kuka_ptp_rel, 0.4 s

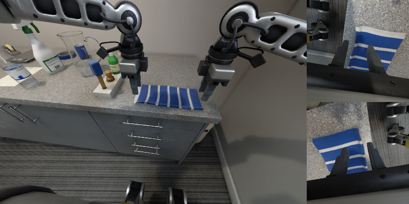R joints 95 37 -80 103 -83 102 -23, 424 -132 385, 0 0 -100, -100 -1 0, 38. L joints 122 32 -114 103 -65 79 -26, 423 118 385, 0 0 -100, 100 1 0, 38. Torso joints 372. Base. Head 8 46. Camera 120 11 630, 69 10 -72, 14 -99 0

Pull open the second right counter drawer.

R: PTP_REL {A1 0.16, A2 0.27, A3 0.14, A4 0.73, A5 0.14, A6 0.05, A7 0.47}
L: PTP_REL {A1 0.36, A2 0.25, A3 0.08, A4 0.71, A5 -0.03, A6 -0.05, A7 0.46}
SET_base({forward -9.7, left 0.0, turn_left 0.04})
